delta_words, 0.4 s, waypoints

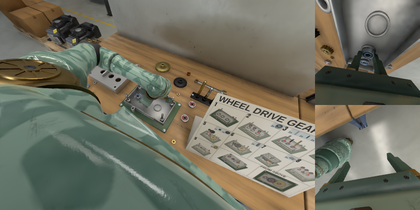R 445 410 -356, 1 100 -1, 77 -1 -64, 110. L -64 491 316, -32 90 30, -52 10 -85, 34. Base. Head 40 60. Camera 539, 0 87 50, 100 0 0

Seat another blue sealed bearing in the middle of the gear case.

R right 0 L right 1 down 2 away 1 tipnear 5 tipleft 3 close 10 B500500500
